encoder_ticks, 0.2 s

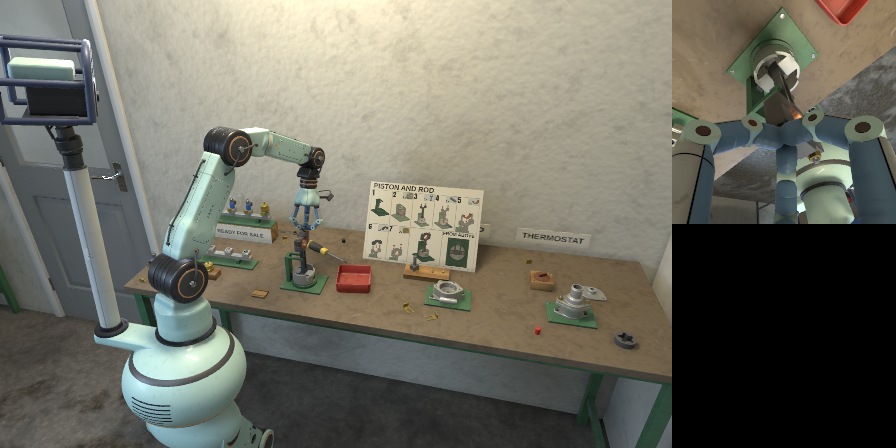R joints 23 27 85 -3 78 141, 421 -205 205, -30 3 -95, -92 -28 28, 3, tips 0 -8 130, 10 0 130, -8 7 132. Torso joints 296. Base. Camera -882 -702 996, 84 25 -49, 27 -96 -3
2314,2357,3021,2018,2940,3652,3,0,-8,130,10,0,130,-8,7,132,296,0,0,2048

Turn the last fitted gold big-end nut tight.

2316,2358,3021,2020,2940,3936,0,0,-3,127,-1,1,125,0,-4,123,296,0,0,2048
